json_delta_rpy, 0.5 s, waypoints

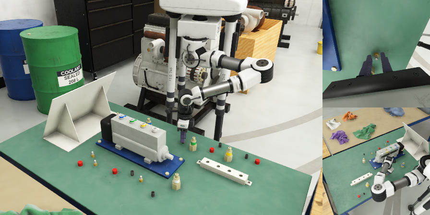R 531 26 29, 0 0 -100, -100 -7 0, 26. Base. Camera 1612 250 809, -83 -26 -48, -30 95 1

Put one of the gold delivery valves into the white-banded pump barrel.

{"arm": {"position": {"x": 0.0, "y": 0.0, "z": 0.1}, "grip": 0.00}}
